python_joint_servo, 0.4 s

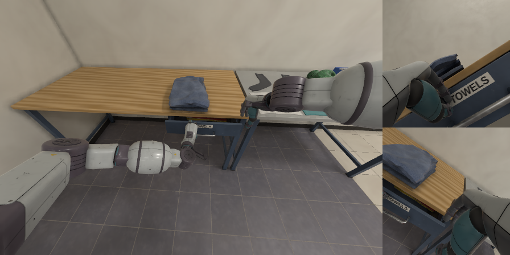R joints -36 123 57 124 48 -58 81, 715 -214 927, 10 0 -100, 100 2 10, 56, tips 21 20 153, 30 96 154, 6 96 155. L joints 89 34 -100 101 -39 -78 111, 812 47 744, 81 2 -59, -59 -1 -81, 4, tips 21 -46 154, 30 -70 155, 6 -70 154. Torso joints 376. Base. Head 5 45. Camera 235 7 1329, 70 6 -71, 9 -100 0
right.servo_j([-0.623, 2.149, 0.992, 2.157, 0.845, -1.005, 1.422])
right.gripper.move(0.056)
right.move_thumb(0.021, 0.020, 0.153)
right.move_index(0.030, 0.096, 0.154)
right.move_middle(0.006, 0.096, 0.155)
left.servo_j([1.557, 0.593, -1.739, 1.760, -0.683, -1.356, 1.933])
left.gripper.move(0.004)
left.move_thumb(0.021, -0.046, 0.154)
left.move_index(0.030, -0.070, 0.155)
left.move_middle(0.006, -0.070, 0.154)
torso.move(0.376)
base.move(0.000, 0.000, 0.000)
head.move(0.087, 0.785)

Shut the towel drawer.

left.servo_j([1.565, 0.576, -1.730, 1.706, -0.684, -1.325, 1.951])
left.gripper.move(0.006)
left.move_thumb(0.021, -0.046, 0.153)
left.move_index(0.030, -0.070, 0.154)
left.move_middle(0.006, -0.073, 0.155)
